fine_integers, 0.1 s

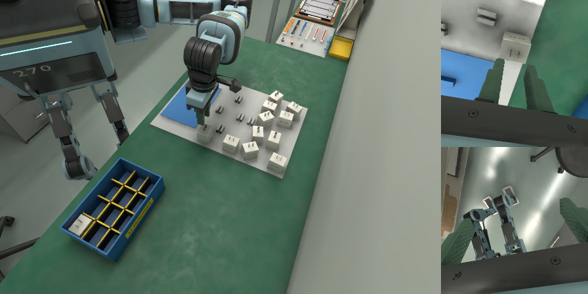R 280 -299 258, 0 0 -100, -26 -97 0, 110. L 427 358 111, 0 1 -100, 68 -73 0, 27. Base. Camera 908 152 682, -51 29 -81, 43 90 5
27964,-29860,25753,-31135,4080,-57,11000,42696,35751,11106,-29207,-11451,-55,2715,0,0,0

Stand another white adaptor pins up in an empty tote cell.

27967,-29851,25755,-31137,4080,-56,11000,42847,35917,8406,-29215,-11445,-52,2715,2,4,1
